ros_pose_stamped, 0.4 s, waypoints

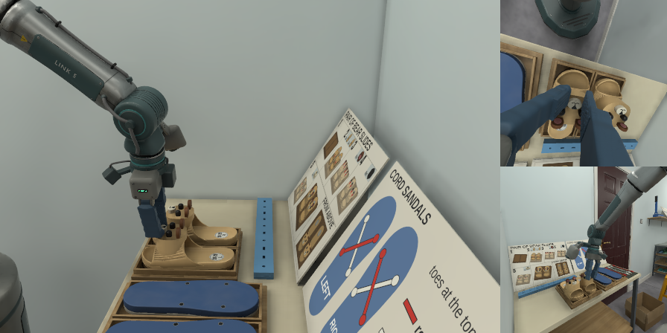R 422 -213 95, 14 19 -97, 57 79 23, 22. Base. Camera 111 -1013 517, 52 78 -34, 83 -56 0
pose: {position: {x: 0.4216, y: -0.2127, z: 0.0951}, orientation: {x: 0.308, y: 0.944, z: 0.112, w: 0.036}}
gripper: {position: 0.0223}
base: {forward: 0.0000, left: 0.0000, turn_left: 0.000}

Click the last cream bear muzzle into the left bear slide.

pose: {position: {x: 0.4213, y: -0.2130, z: 0.0949}, orientation: {x: 0.304, y: 0.946, z: 0.112, w: 0.037}}
gripper: {position: 0.0364}
base: {forward: -0.0007, left: 0.0001, turn_left: 0.000}
